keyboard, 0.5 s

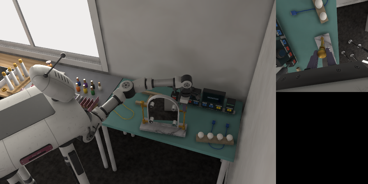R 218 1179 1172, 0 100 1, -34 0 -94, 26. Base. Camera 1415, -5 66 75, 100 8 0

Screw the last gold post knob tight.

> e64 x8
